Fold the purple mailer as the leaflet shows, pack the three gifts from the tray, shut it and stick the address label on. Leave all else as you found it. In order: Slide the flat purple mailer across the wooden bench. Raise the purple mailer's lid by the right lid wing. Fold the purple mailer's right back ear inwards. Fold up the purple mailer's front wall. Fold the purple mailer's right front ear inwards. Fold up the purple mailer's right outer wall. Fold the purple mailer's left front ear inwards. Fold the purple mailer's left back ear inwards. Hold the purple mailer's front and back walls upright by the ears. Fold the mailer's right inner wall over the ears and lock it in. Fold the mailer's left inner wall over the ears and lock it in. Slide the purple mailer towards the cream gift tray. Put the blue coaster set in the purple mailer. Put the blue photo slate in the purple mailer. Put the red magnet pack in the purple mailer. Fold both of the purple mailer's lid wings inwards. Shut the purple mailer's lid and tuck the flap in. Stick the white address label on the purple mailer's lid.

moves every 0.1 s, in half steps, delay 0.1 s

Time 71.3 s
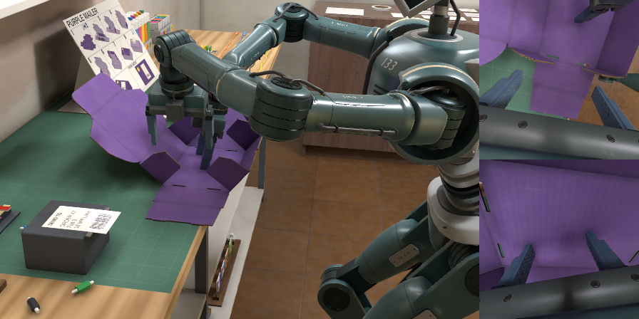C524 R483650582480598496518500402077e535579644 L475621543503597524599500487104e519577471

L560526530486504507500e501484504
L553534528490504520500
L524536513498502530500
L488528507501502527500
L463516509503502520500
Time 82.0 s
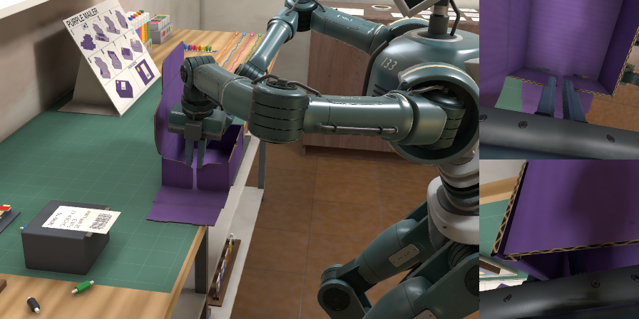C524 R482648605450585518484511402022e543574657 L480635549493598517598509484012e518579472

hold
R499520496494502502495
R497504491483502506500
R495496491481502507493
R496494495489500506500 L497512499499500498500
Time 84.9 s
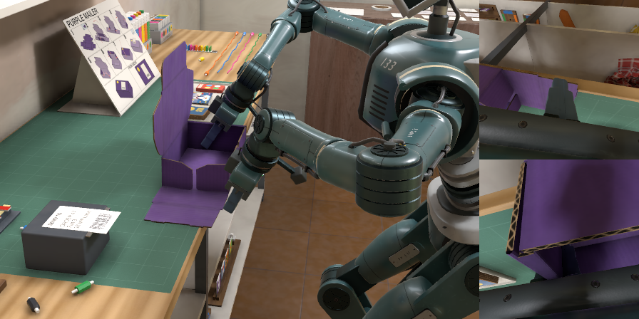C524 R484648603448585508484500401009e545575661 L499643514463589526465513407000e557589431

L481556513534512530500
L461528516518504515500
L451488518509498501500
L460450512508492493500
L476426509512484487500
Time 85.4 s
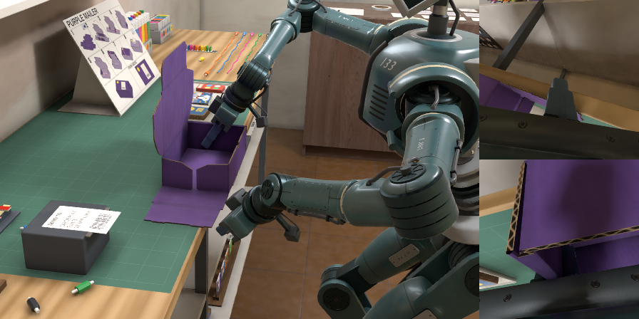C524 R484648603449585508484500401009e545575661 L494655516449567554446524420000e563593429

L484424508518476479500
L486432509521470471500
L488440509524466466500
L487446511525472463530
Re499496496 L478448514526482461500e472480512
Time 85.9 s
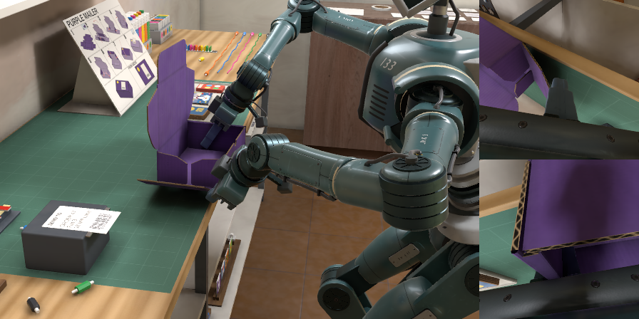C524 R484648603448585507482498402009e545576661 L490637518452569555471546416000e562590429

L467454527524498460540
L461464544519512463540
L462478560513518470534
R502502495 L467488574508516480500
L477498583
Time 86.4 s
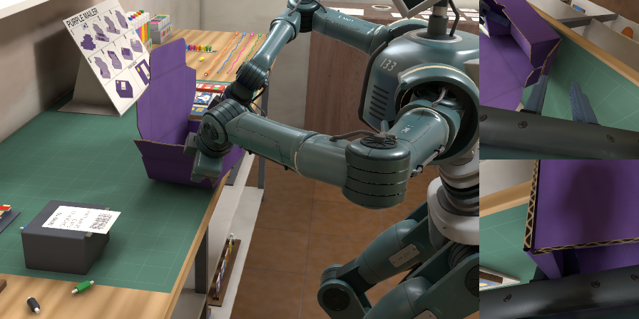C524 R484648604449586511479500402011e545575660 L482627527476571566491567426038e548586437

L486508584497498503500
L493520586489492510500
L498538588478492514500
L495536563466490519497e443454572
L495534540456492520500e449448576
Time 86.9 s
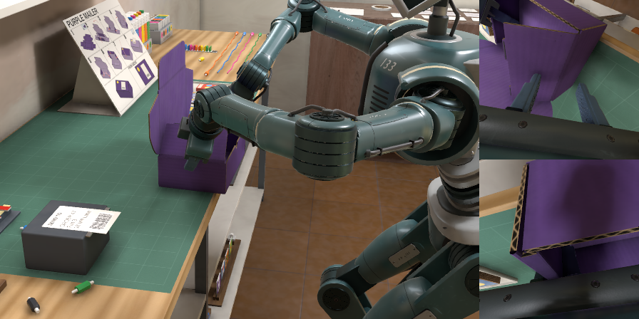C524 R484648603449586509482500402009e545575661 L479629547473574561489561421053e532581450

L495536521447494519495e453454581
L494540506444498516500e457460588
L497548503446500509496
L499556498449502501500
L495556498461502497496
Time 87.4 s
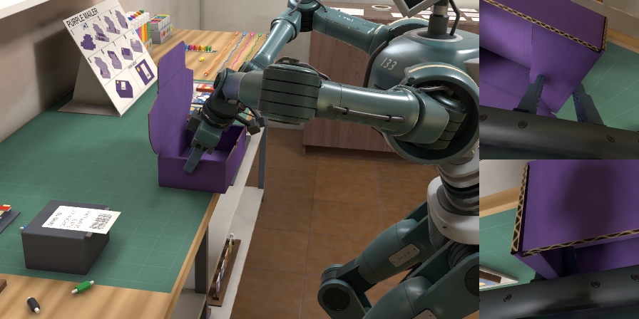C524 R484648604449586510483501402009e545575661 L478636553459587527487524404043e521569471

R499500496 L482552498478502497500
L478540499493500498493
L487524494
L495512491500502500493
L496506484
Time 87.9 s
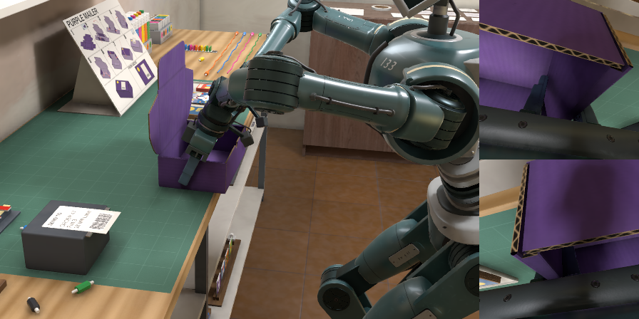C524 R484648604449586510483501402009e545575661 L475646552459591506487501401033e516570481

L498504482497500499493
L496502482
L497504486496498499493
hold
L497504491496498499493
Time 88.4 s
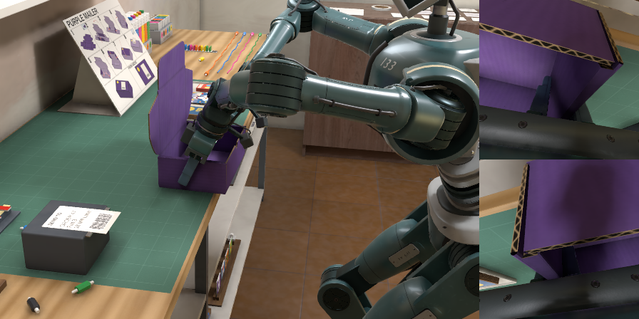C524 R484648603449585509483500401009e545575660 L474646550459591508486502401022e517571478

hold
L497506492494498500493
hold
L498506494496498499493
hold
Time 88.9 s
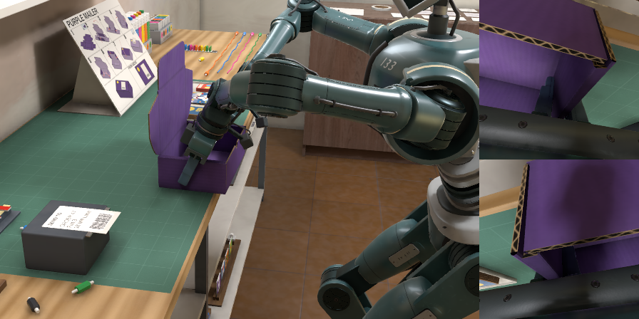C524 R484648603449586509483500401009e545575661 L474646550459591508486502401016e517571478

L499506496495498498495
hold
L499504498495498498497
L499504498496498499518
hold
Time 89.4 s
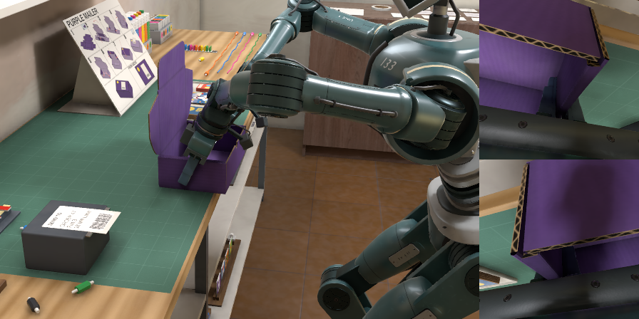C524 R484648603449586509483500401009e545575661 L474646549459591507486502401009e517571478

hold
hold
hold
hold
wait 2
L501502502500500500493
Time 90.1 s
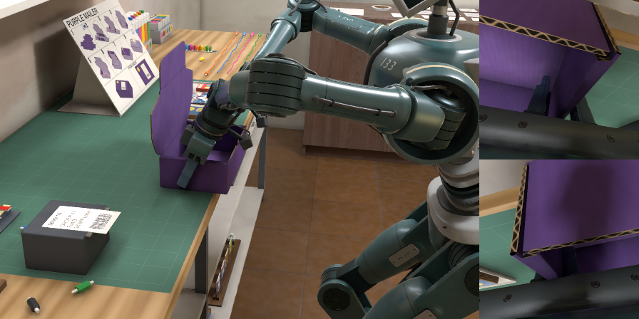C524 R484648603448585508484500401009e545575661 L474646549459591506487500401028e517571479

L501502504
hold
L500500500500500500493
L499498496
L499498498500500500495
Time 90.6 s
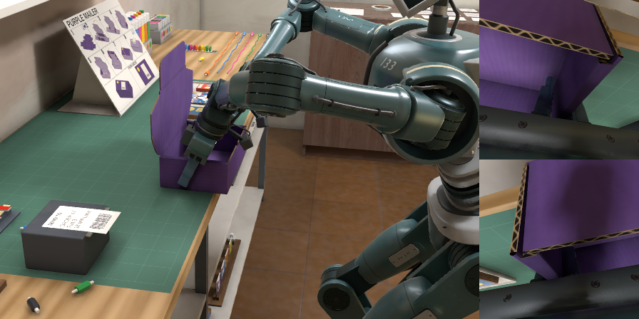C524 R484648603448585508484500401009e545575661 L474646550459591505487500401017e517571479

hold
L500502500500500500496
hold
L498502501500498500497
L498500501498496501497
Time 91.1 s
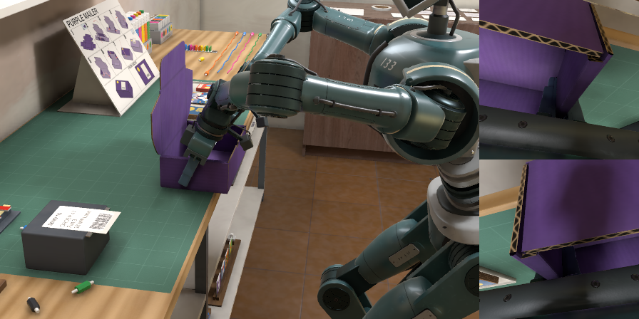C524 R484648603449585508484500401009e545575661 L474646549460591507485501401009e517571478

L498500501497496499497
hold
hold
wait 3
L492498496487498511513
L488498496477498523500
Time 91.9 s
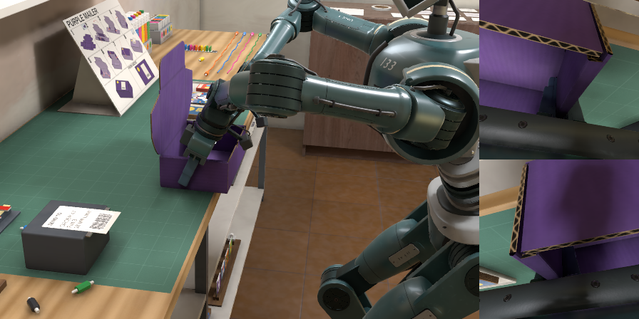C524 R484648603449585508484500401009e545575661 L474646549460591507485501401009e517571478

L488506496479496525500
L490516495489496521500
L492518496491496516500
hold
hold
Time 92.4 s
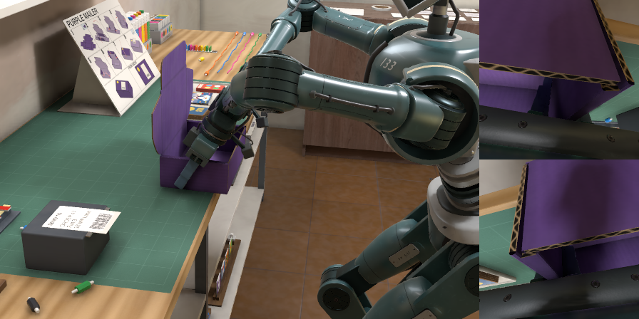C524 R484648603448585508484500401009e545575661 L472647549448586500485491402022e516570482

L500506500497498503500
hold
hold
L502508499
L502512499
hold
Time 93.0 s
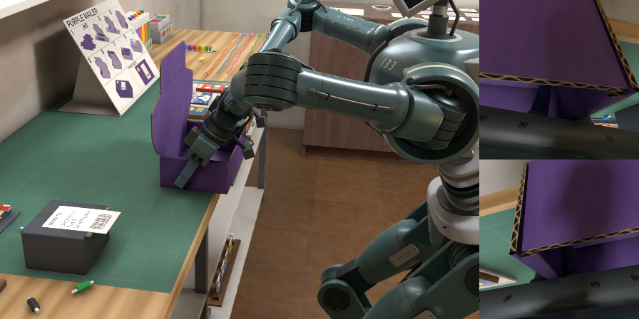C524 R484648603448585508484500401009e545575661 L472647549446584497487488402022e516570484

L502512499500500500493
hold
hold
L501510502499500503493
hold
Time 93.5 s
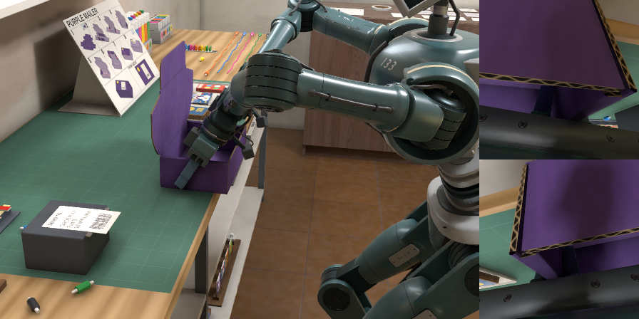C524 R484648603449585509484500401009e545575661 L472647548447585498486489402017e516570483

hold
hold
L500510500495496504494
L500510500495496504510
L499510498493496505507
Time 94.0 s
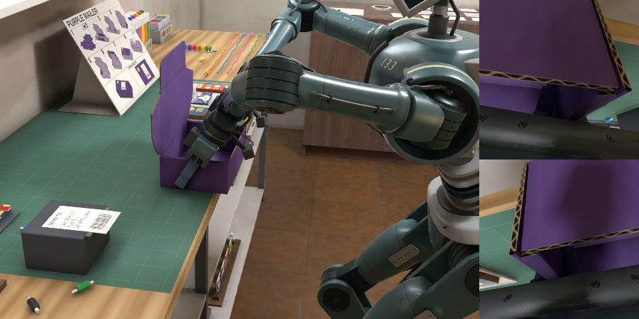C524 R484648603448585509484500401009e545575661 L472647549447585501485492401015e516570482

L500510500
hold
L503514501
L502524499
L502536499
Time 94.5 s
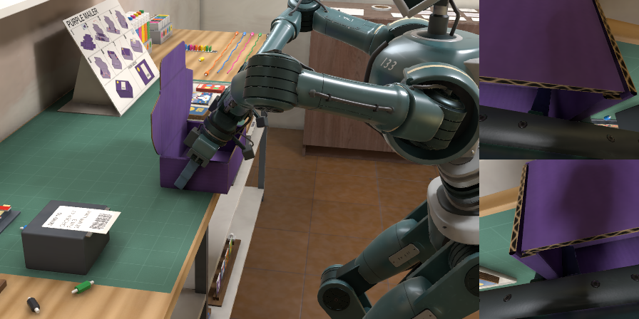C524 R484648603449585509484500401009e545575661 L472647549446584498486489402021e516570483

L502536499
L503534501500498500495
L502518506511498500500e501504496
L502504510522498503493e506504476
L500500506517498505500e505506479
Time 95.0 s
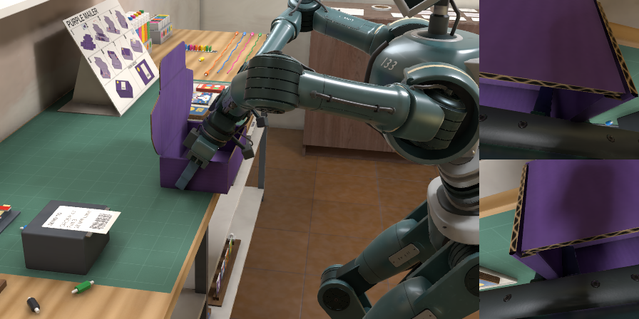C524 R484648603449586509483500401009e545575661 L473648549449586503486495401016e516570482

L499502504506500506494
hold
L499504504499500504496
L499504504
L499504504499500504496
